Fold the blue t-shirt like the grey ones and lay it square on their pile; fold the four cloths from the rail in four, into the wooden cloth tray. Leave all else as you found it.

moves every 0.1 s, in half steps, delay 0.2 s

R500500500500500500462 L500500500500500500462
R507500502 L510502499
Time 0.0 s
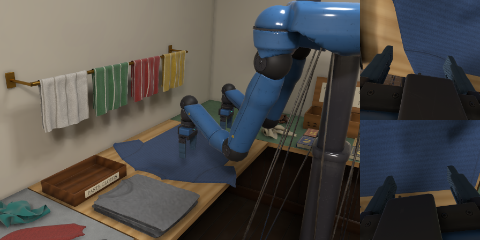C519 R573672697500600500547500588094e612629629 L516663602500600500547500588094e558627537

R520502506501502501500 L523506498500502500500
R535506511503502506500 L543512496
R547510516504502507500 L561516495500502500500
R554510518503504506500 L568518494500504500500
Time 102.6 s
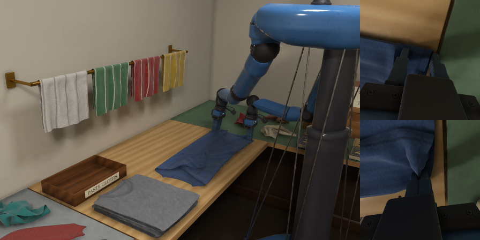C519 R611691712500600500554500584005e673632661 L565690745487599500555507583040e583607670

hold
L499504499
L499506499
hold
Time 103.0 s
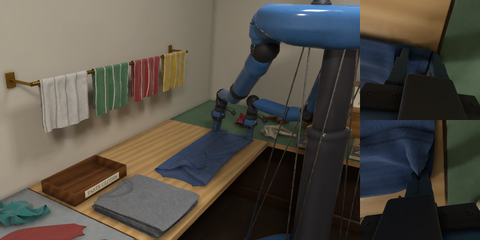C519 R611691712500600500554500584005e673632661 L565691746487599500554507584040e583606671

hold
hold
L499508499
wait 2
L499506499
hold
L499508499
hold
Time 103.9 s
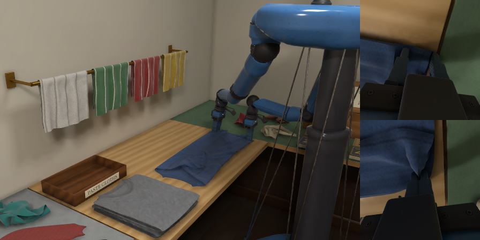C519 R611691712500600500554500584005e673632661 L565691746487599501555507584040e583606671

hold
L499508499499500501490
L499508499499500501490
L499508499500500500490
L499506499500500500490
L499506499499500501490
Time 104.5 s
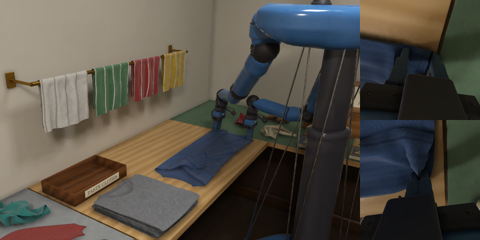C519 R611691712500600500554500584005e673632661 L565691746487599501555507584033e583606671

L499508499497500500490
L499508499499500499490
L499510499500500500493
L499508499500500500494
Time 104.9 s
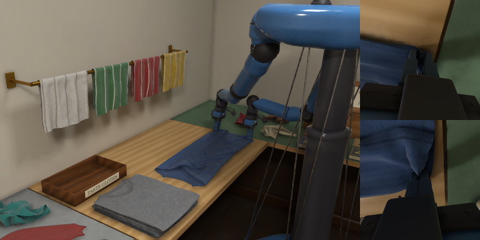C519 R611691712500600500554500584005e673632661 L565691746486599500555507584015e583605672

hold
R500510500
hold
R501508499
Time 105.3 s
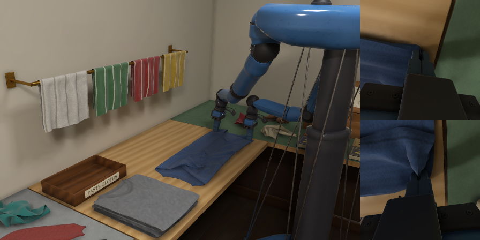C519 R611691712500600500554500584005e673632661 L565691746487599500554507584006e583605672

L500508500500500500490
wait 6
R501510501
hold
hold
R501508499
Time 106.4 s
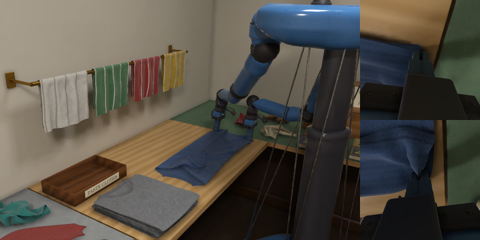C519 R611691712500600500554500584005e673632661 L565691746486599500554507584004e583606672

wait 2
R499500496501500499500 L499500496503500497500
R495490491 L495490491504500496500
R489478485501500499500 L491476484507500493500
R487468480503500497500 L488466478509500492500
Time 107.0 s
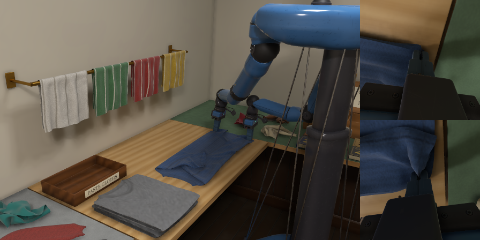C519 R611691711500600501554499584005e673632661 L565690745487599501554506584004e583607670

R485464475504500496500 L486464473509500492500
R485464475506500497500 L484464471512500492500
R484466477507500499500 L483466472512500492500
R485468475507500499500 L483468472512500492500
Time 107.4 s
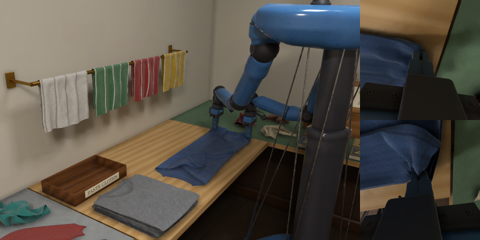C519 R608684707502600503554496584004e672632660 L562683741493599508555497584004e582617659

R484468474507500499500 L481470471512500492500
R483468472507500499500 L483470470512500492500
R483470472507500499500 L483470470512500492500
R483470472508500500500 L481472468512500492500
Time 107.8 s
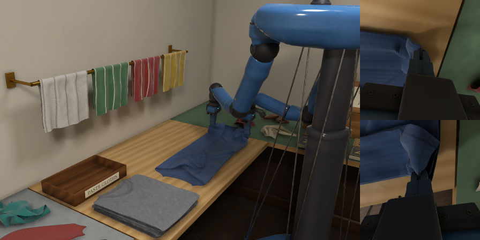C519 R604676701503600509554491584004e671633657 L558676734499598517554486583004e580624648

R481472471507500502500 L481474468512500492500
R481474471507498502500 L483474470512500492500
R481472471507498502500 L480474469512500492500
R481474471507500502500 L481474468510500493500
